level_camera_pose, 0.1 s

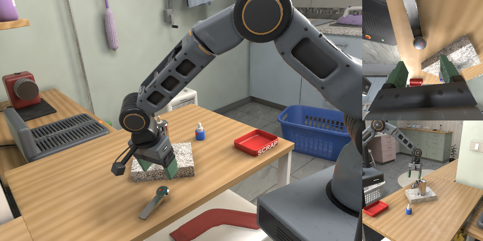R -95 446 687, 16 96 24, -83 0 56, 73. Camera 546, -3 42 91, 100 8 0
R476611422516596524417500556073

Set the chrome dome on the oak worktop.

R476599427512598518417500556073
